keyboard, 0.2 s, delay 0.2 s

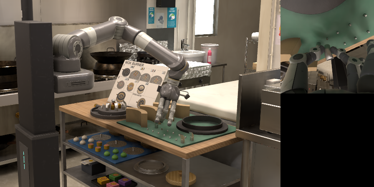R 115 559 2030, -27 96 -5, 0 -5 -100, 13, tips 0 -19 176, 30 112 167, 0 17 178, -30 110 169. Camera 632, 0 21 98, 100 -1 0

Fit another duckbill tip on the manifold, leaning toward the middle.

> a38 r15 w35 q18 x13 thumb 0 2 -1 index 0 -5 2 middle 0 -3 -1
